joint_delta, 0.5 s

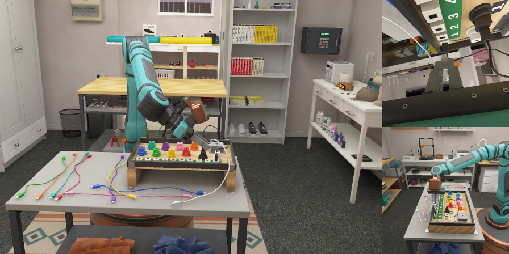R joints -39 9 100 58 66 -97, 517 587 148, -30 75 -59, -93 -38 0, 12. Camera 1609 1023 568, -87 -40 -29, -42 91 2

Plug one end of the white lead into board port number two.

R500505515512494477488
